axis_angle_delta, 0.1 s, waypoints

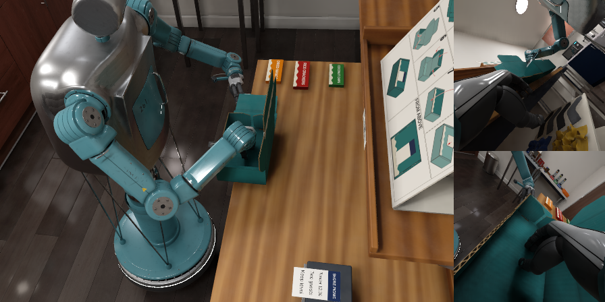R 427 -5 877, 1 1 -100, 10 99 1, 27, tips 16 29 123, 21 70 125, 4 72 125. L 354 280 807, 28 -73 -62, -22 58 -78, 55, tips 15 -12 124, 21 -82 125, 4 -82 125. Base. Camera 622 -919 1977, -18 63 -76, 98 17 -10

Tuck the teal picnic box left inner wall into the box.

right position: -0.2 -0.3 -1.0; rotation: -0.93 0.34 -0.10 0.8; gripper: 3.4; thumb: 0.0 -0.7 0.1; index: 0.0 0.1 0.0; middle: 0.0 0.0 0.0
left position: 0.3 -2.0 2.0; rotation: 0.80 0.23 -0.55 2.8; gripper: 5.5; thumb: 0.1 0.1 -0.1; index: 0.0 0.0 0.0; middle: 0.0 0.0 0.0
base: 0.1 0.0 0.0
